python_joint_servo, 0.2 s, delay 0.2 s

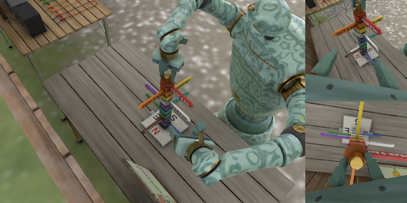R joints 146 -1 -122 59 -74 110 152, 560 -12 1095, 0 0 -100, -65 76 0, 38. L joints 134 41 -122 53 -44 111 -143, 610 250 1117, -6 -85 -53, -91 27 -32, 76. Torso joints 205. Base. Camera 843 612 1871, -19 -55 -81, -94 34 -1
right.servo_j([2.557, -0.014, -2.121, 1.028, -1.298, 1.918, 2.647])
right.gripper.move(0.038)
left.servo_j([2.344, 0.723, -2.131, 0.920, -0.764, 1.933, -2.504])
left.gripper.move(0.076)
torso.move(0.205)
base.move(0.000, 0.000, 0.000)

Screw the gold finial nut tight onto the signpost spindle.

right.servo_j([2.557, -0.022, -2.128, 1.020, -1.297, 1.929, 2.682])
